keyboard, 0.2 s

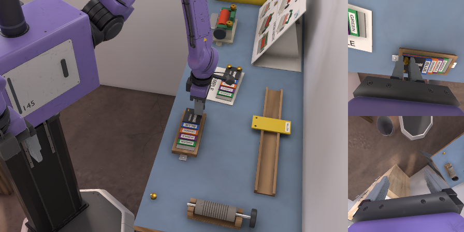R -304 626 473, 0 100 0, 67 0 74, 94. L 86 961 979, 0 100 0, -27 0 -96, 17. Base. Camera 1018, 0 71 70, 100 0 0

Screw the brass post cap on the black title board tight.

L> d1 e24 x7
